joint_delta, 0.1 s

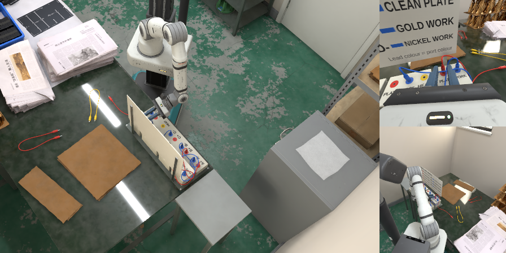R joints -40 43 123 -89 68 165, 535 131 135, 66 -66 -36, -71 -71 0, 22. Torso joints 480. Base. Camera 1517 449 1888, -50 -4 -87, -26 96 10

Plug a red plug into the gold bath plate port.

R502502499498499501493 B500500500
